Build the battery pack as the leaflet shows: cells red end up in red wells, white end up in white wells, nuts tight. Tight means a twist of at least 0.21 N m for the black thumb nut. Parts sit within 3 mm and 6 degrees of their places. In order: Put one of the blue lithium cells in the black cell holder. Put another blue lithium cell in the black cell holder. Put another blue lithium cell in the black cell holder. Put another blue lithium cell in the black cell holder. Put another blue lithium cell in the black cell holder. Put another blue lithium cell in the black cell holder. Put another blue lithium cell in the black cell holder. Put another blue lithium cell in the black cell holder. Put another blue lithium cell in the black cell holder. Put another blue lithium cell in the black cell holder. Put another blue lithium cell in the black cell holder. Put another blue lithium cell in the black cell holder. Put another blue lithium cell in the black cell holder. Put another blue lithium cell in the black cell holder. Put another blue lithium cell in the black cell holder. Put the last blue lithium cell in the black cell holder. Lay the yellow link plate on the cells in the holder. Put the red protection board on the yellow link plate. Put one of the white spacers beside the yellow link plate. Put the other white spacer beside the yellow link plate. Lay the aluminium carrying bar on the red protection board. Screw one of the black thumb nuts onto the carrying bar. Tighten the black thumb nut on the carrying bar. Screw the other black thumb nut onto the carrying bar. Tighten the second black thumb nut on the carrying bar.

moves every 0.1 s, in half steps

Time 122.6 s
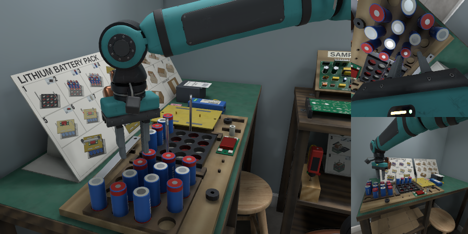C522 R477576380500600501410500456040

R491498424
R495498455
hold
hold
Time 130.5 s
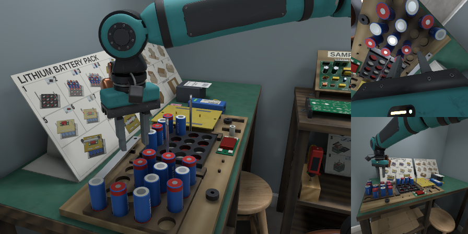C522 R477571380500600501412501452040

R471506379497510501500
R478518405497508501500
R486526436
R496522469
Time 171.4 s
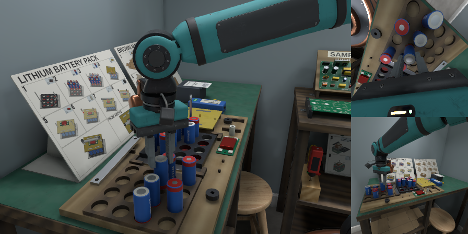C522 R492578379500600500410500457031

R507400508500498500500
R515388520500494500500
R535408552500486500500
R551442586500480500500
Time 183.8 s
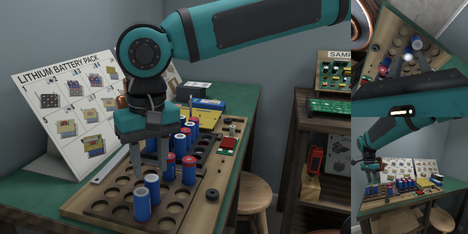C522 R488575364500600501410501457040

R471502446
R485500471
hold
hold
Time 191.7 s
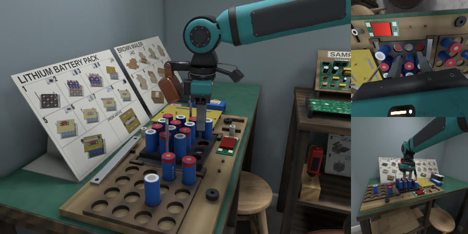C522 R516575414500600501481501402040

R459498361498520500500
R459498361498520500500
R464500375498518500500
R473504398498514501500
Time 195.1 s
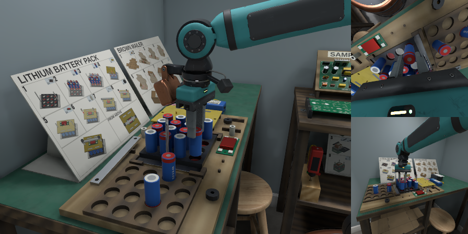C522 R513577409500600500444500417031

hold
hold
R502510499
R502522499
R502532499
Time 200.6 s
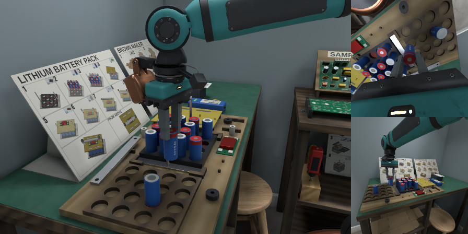C522 R498568394500600500440500420031

R566456598500538500500
R571482610500542500500
R574494614500544500500
R575500615501546499500
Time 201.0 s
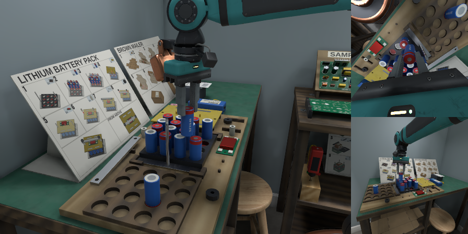C522 R509562411499600499423499436031

R571506611501544498500
R557534588501534498500
R540564560503524499500
R521578532
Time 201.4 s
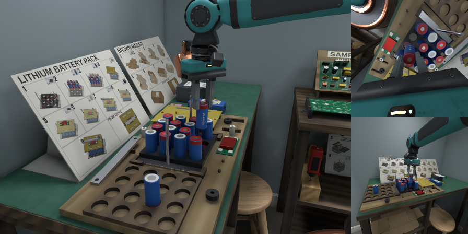C522 R519567427500600499411499454031

R511570513
R505544503
R503520499
hold
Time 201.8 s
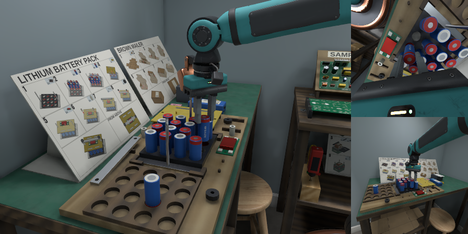C522 R520577428500600500410500456031

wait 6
R501496498
hold
hold
R503510499
R503524499
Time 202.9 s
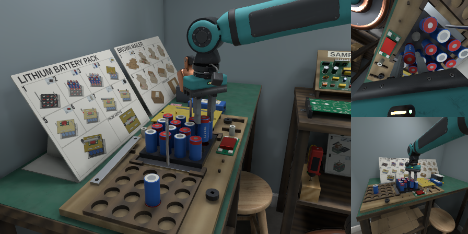C522 R520577428500600500410500456031

R503532499
R503532499
R501522498
hold
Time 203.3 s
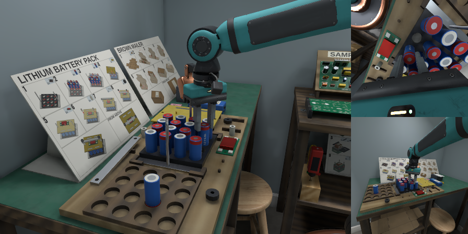C522 R520582428500600500410500456031

hold
R503498499
hold
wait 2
R503498499498500499510
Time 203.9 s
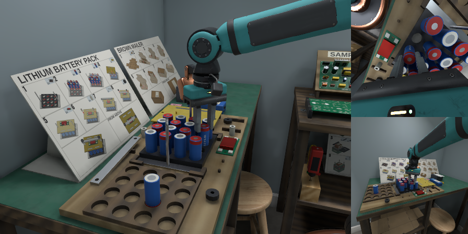C522 R520583428500600501410500456031

R503498499498500499509
hold
hold
R501494498
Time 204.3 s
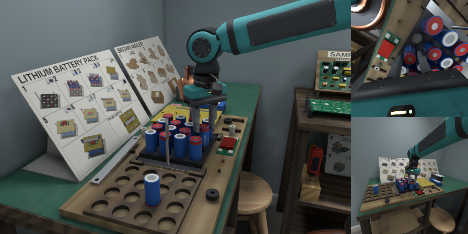C522 R520583428500600500410500456040

R498470495
R494448486
R474446452
R455464414
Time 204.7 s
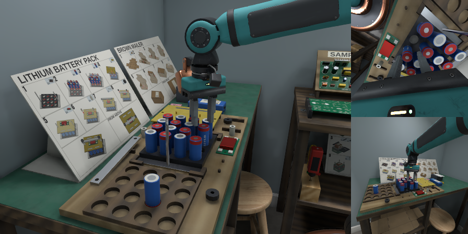C522 R518576424500600500410500456040

R440484384
R435494373
R434498370
R431498371
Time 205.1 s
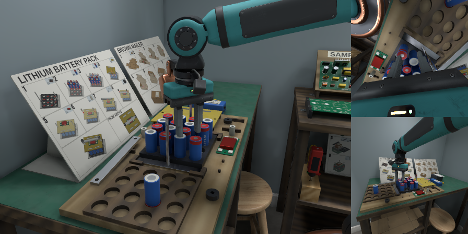C522 R507575403500600500410501456040

R432500369
R432500369
R432498369
R434498375
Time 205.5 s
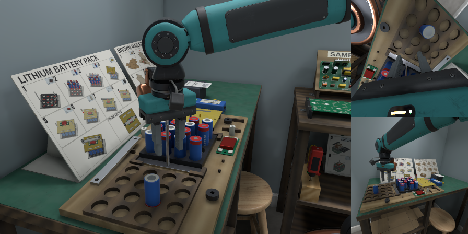C522 R495575381500600501410501456040

R445500393
R458504417
R477504451
hold
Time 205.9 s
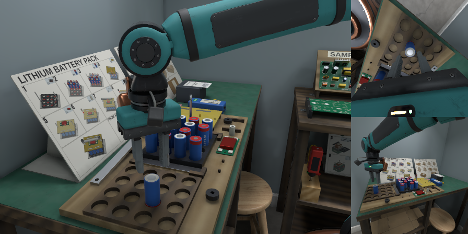C522 R488576368500600500410501456040

R498498495
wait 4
R504498502
hold
hold
R504516502
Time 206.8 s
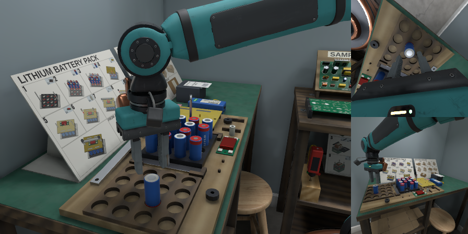C522 R488576368500600500410500456040

R504534502
R504546502
R502544501
R502528501
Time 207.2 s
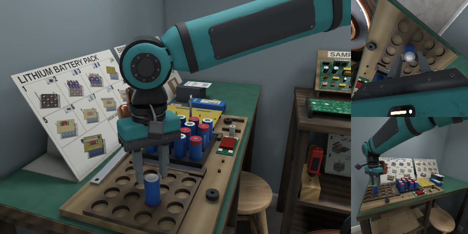C522 R488582368500600500410500456040

R502512501
R504502502
R504498502502500501484
hold
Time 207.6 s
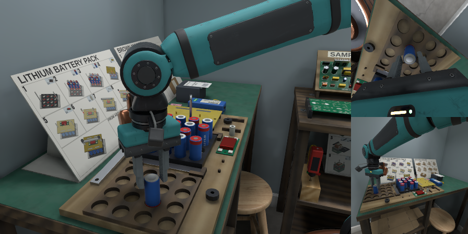C522 R488585368500600500410500456032

hold
hold
R502494501
R502474501
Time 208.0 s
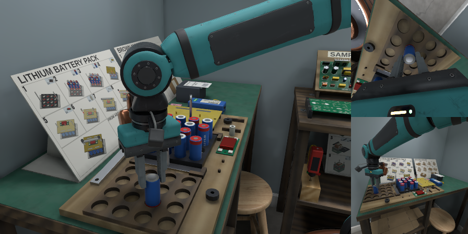C522 R488584368500600501410500456031

R502450501
R502430501
R502418501
R502400501
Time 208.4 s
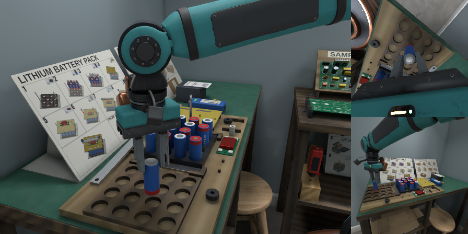C522 R488573368500600501410500456031

R504380502
R512370512
R519374529
R536400558
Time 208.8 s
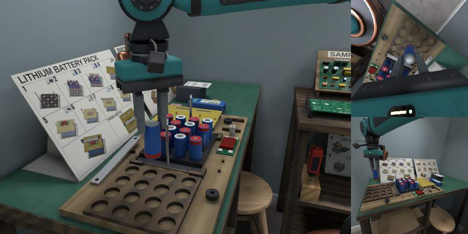C522 R489553371500600501410500456031

R550430584
R563462604
R567482613
R568494617500500500500
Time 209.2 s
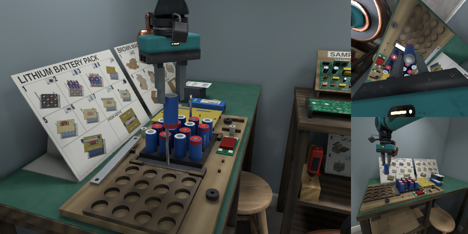C522 R498546385500600500410500456031

R569498618
R569500618
R568504616
R562524606
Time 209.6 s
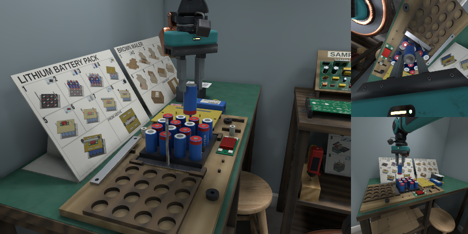C522 R510547408500600499410499456031

R555548593
R539576566
R525594539
R512606517
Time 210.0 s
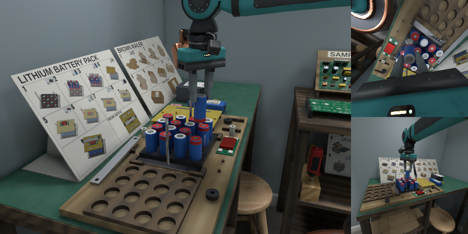C522 R516557418500600500410500456031

R506606505
R502592501
R503574499
R503544499
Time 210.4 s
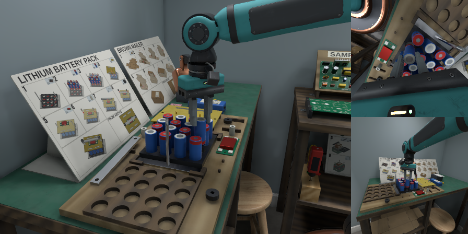C522 R517574419500600500410500456031

R503520499
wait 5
R501496498
hold
hold
hold
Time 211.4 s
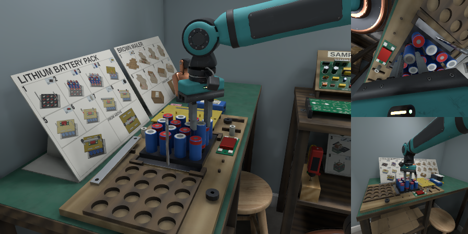C522 R517577419500600500410500456031

R502510501
R502522501
R502532501
R503532499
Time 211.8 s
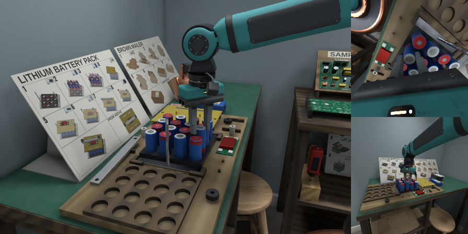C522 R517581419500600500410500456031

R503522499
hold
hold
hold
R501500498500500500510
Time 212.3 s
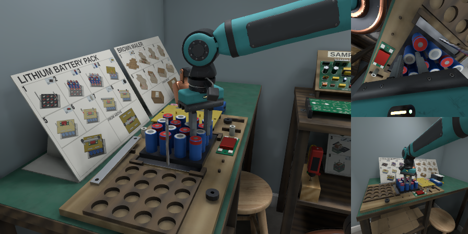C522 R517583419500600500410500456031

R501500498500500500509
hold
hold
R502486501
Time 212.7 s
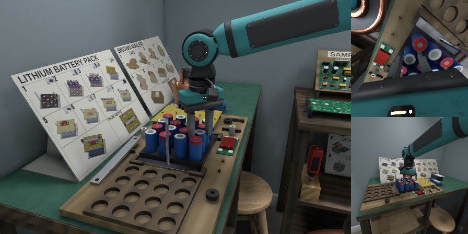C522 R517583418500600500410500456040

R502466501
R501452512500504500500
R500452531500512500500
R496468563500522500500
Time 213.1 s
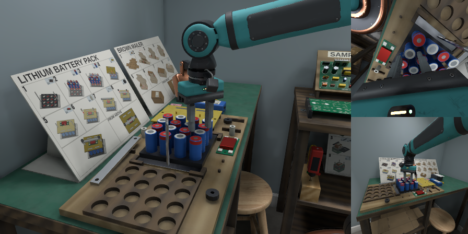C522 R517578420500600500410500457040

R494488594500534500500
R493502616500542500510
R490508628500546500500
R492508631502546501521
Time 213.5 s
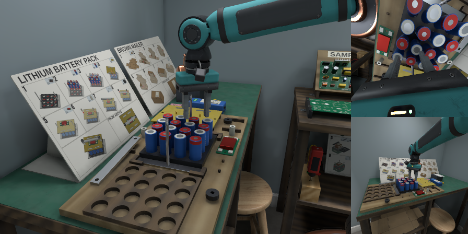C522 R515576438500600499402500479050

R492510631502548500500
R491510632502548500517
R493510632502548500500
R492512632502546500516
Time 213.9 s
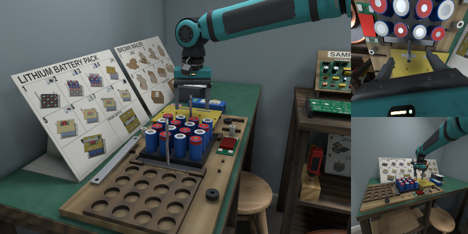C522 R513578460500600499400500507084

R491512629502546500500
R493518612500540500508
R493528585500530500500
R497528551502518499500
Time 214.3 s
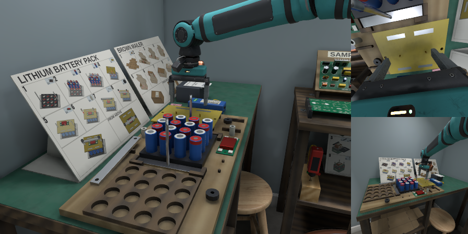C522 R512582480500600499405500531108

R499518523502510499500
hold
hold
hold
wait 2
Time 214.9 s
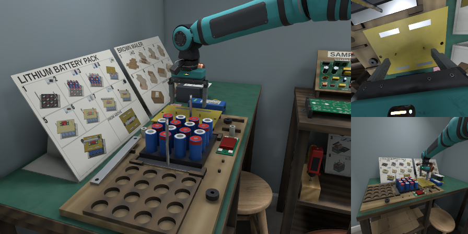C522 R512584483500600500406500535108

hold
hold
R501498497
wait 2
R501518497
R501538497
R501552497
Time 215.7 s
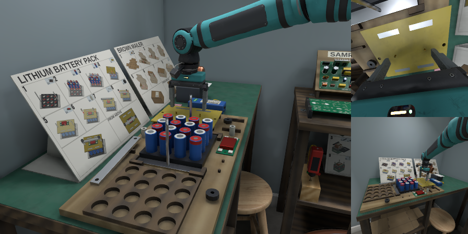C522 R512588483500600500406500535108

R499548498
R501532497
hold
hold
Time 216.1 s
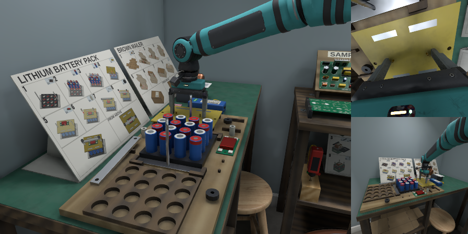C522 R511594483500600500406500535108

R502500499500500500477
hold
hold
hold
R501494497
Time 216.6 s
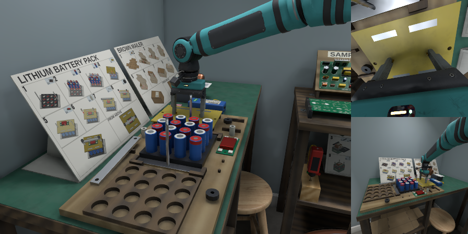C522 R512594483500600500406500535094

R501476497
R501454497
R501430497
R502412499
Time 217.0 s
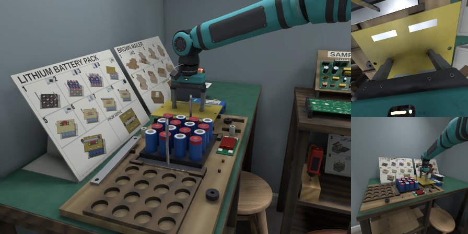C522 R512587483500600500406500535094

R502392499
R501374497501498502500
R500370487501490502500
R497382475500482500500
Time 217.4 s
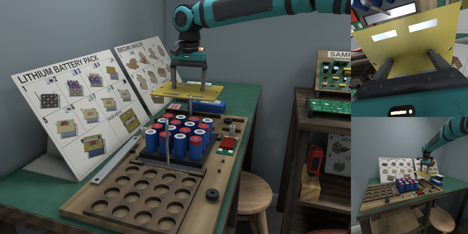C522 R512567482500600500405500532094

R495416461500470500500
R492450450500460500500
R493478442500454500500
R494490440500452500500
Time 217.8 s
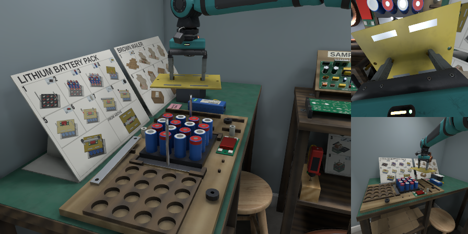C522 R510559475500600500401500513094

R492496440500452500500
R493496440500452500500
R493494440500452502500
R493494441500454502500
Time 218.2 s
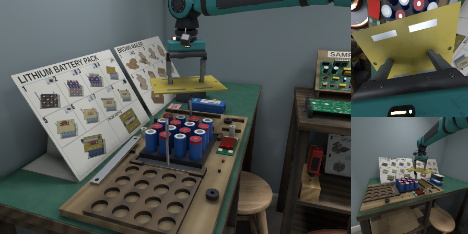C522 R509559464500600500402500480094

R494496440500454500500
R493496441500452500500
R494496439500452500500
R493494441500452500500
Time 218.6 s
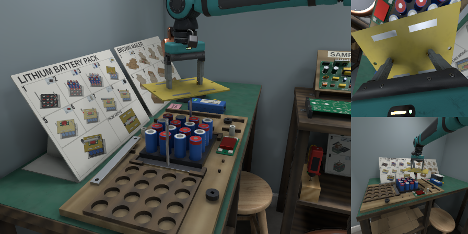C522 R507559454500600500411500454094

R493496441500452500500
R492496440500452500500
R494496441499452502500
R494494442499454502500
